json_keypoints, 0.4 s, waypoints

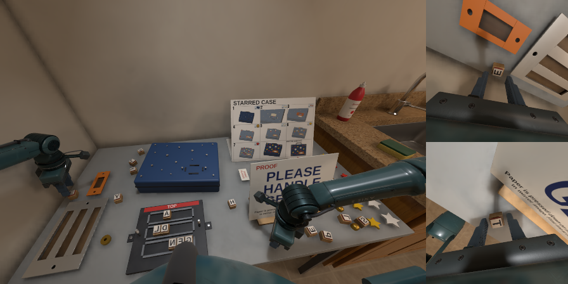R 265 -238 22, 0 0 -100, 78 -62 0, 42. L 535 482 56, -5 18 -98, -96 -27 0, 38. Base. Camera 114 -14 550, 77 -12 -62, -16 -99 0
{"right": {"points": [264.8, -237.8, 142.0, 240.7, -219.1, 21.9, 288.8, -257.7, 22.1]}, "left": {"points": [541.0, 460.4, 173.9, 507.2, 474.1, 56.0, 562.7, 489.5, 55.9]}, "base": [0.0, 0.0, 0.000]}

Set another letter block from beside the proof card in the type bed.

{"right": {"points": [264.9, -237.8, 142.2, 257.1, -232.0, 22.2, 272.8, -244.6, 22.3]}, "left": {"points": [541.0, 460.4, 173.8, 507.2, 474.1, 55.9, 562.6, 489.6, 55.9]}, "base": [-0.1, 0.0, 0.000]}
